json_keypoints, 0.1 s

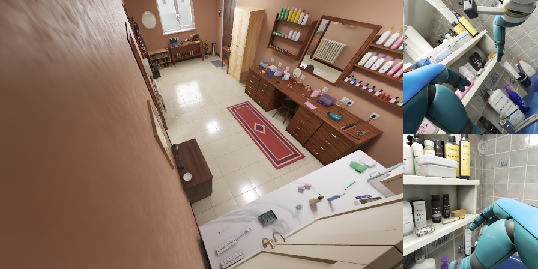R 685 -58 307, 71 32 -63, 63 -68 36, 41, tips 16 8 125, 15 85 126, 6 44 74. L 552 121 286, 51 -19 -84, -79 28 -54, 96, tips 15 12 123, 21 -106 124, 4 -106 125. Base. Camera 1306 1716 1570, -62 -11 -77, -9 99 -6
{"right": {"points": [600.5, -97.1, 382.1, 665.8, -37.4, 295.4, 704.7, -79.4, 317.6], "thumb": [15.5, 7.8, 125.0], "index": [15.4, 84.6, 125.6], "middle": [6.2, 43.7, 73.8]}, "left": {"points": [491.0, 143.2, 386.6, 506.7, 137.4, 254.4, 598.2, 104.4, 317.6], "thumb": [15.0, 12.0, 122.9], "index": [21.3, -105.7, 124.2], "middle": [4.1, -106.4, 125.1]}, "base": [0.0, 0.0, 0.000]}

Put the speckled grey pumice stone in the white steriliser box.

{"right": {"points": [625.3, -78.5, 380.1, 701.8, -14.3, 305.8, 734.0, -70.9, 319.8], "thumb": [15.5, 4.7, 124.4], "index": [15.6, 89.1, 125.5], "middle": [6.5, 43.7, 74.6]}, "left": {"points": [490.8, 143.3, 386.5, 506.7, 137.4, 254.3, 598.1, 104.4, 317.6], "thumb": [15.1, 12.7, 122.9], "index": [21.2, -105.8, 123.6], "middle": [4.1, -106.7, 125.1]}, "base": [0.1, -0.1, 0.001]}
